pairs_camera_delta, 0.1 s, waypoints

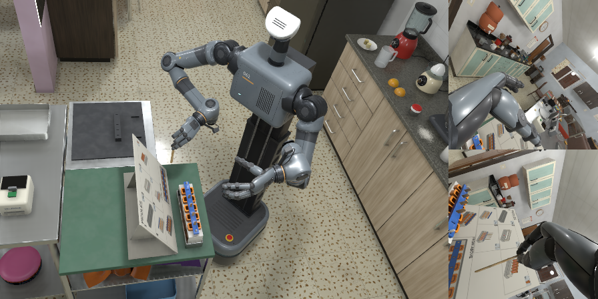R -205 -16 1598, -78 57 25, -7 32 -95, 0, tips 16 41 123, 24 53 125, 6 45 65, -13 42 58. L 26 79 1260, -94 -27 23, 35 -76 55, 96, tips 17 13 122, 29 -106 123, 6 -107 125, -18 -107 121. Base. Camera 2351, 17 -64 -75

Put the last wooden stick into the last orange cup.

R: position x=+17 y=+16 z=-21 rotation rx=+1.4 ry=-2.0 rz=+1.2 thumb thumb_x=+1 thumb_y=+7 thumb_z=-2 index index_x=-1 index_y=-6 index_z=-3 middle middle_x=+0 middle_y=+0 middle_z=+0 ring ring_x=+0 ring_y=-1 ring_z=+1 | L: position x=+0 y=+1 z=+0 rotation rx=+0.0 ry=+0.0 rz=+0.1 | base forward=+0 left=+0 turn_left=+0.0
